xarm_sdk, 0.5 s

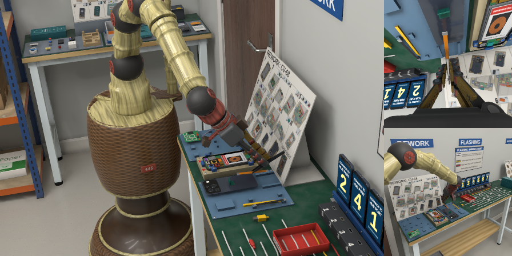R 724 234 889, 14 61 -78, -96 28 5, 8. Base. Camera 2009 -394 1782, -84 27 -48, 34 94 -7
arm.set_servo_cartesian([724.5, 233.9, 888.8, 176.4, 38.5, -108.6])
arm.set_gripper_position(49)
base.move(0.0, 0.0, 0.0)

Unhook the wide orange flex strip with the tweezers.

arm.set_servo_cartesian([800.7, 236.9, 871.6, 175.8, 38.6, -102.7])
arm.set_gripper_position(45)
